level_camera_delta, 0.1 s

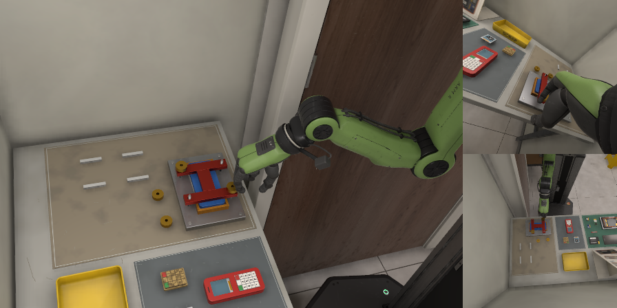R 133 825 641, 0 100 0, -99 0 -13, 18, tips 15 22 124, 16 66 125, 7 43 74, -10 40 66. Base. Camera 1706, 8 74 66, 99 -11 0

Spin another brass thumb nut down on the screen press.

R491501491500497500503t500500500i500507501m500500500r500501499 B500500500
